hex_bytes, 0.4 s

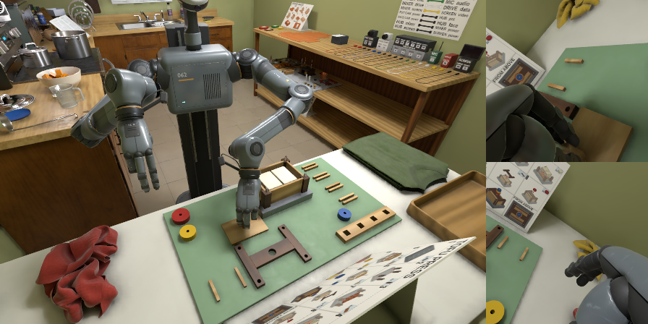R -242 419 516, 0 100 0, 31 0 -95, 96, tips 16 -12 122, 29 106 123, 6 107 124, -13 40 66. L 2 620 525, 1 100 0, 3 0 100, 8, tips 16 -33 124, 24 -56 125, 6 -60 124, -13 -42 57. Camera 672, 0 60 80, 100 0 0

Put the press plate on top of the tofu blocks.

8008008008008008000008008008008008008008008008008008008007F98106A0800800800FFF8008008008008008008008008007FE7F07F3
